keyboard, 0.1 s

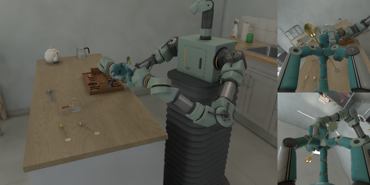R -51 390 1054, 57 0 -82, 82 -1 57, 18, tips 0 -17 133, 14 8 133, -15 8 132. L -50 356 1041, -56 -2 83, 83 -4 56, 0, tips 0 8 132, 7 -5 133, -6 -5 132. Base. Camera 1598, -1 41 91, 100 1 0

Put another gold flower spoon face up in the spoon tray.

R> a9 f5 w19 i3 j2 x1 L> d4 s6
